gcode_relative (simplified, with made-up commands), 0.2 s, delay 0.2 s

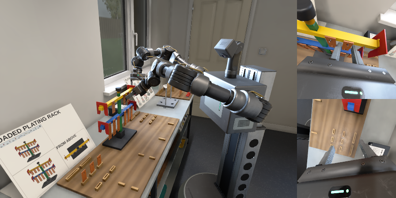R 561 -338 250, 4 38 -92, 100 -8 1, 76. L 636 -122 278, 68 -37 -63, -48 -88 0, 31. Base. Camera 671 915 654, -14 -92 -36, -99 15 1

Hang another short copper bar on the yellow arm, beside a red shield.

T2 G91 G1 X-7.6 Y6.4 Z6.6
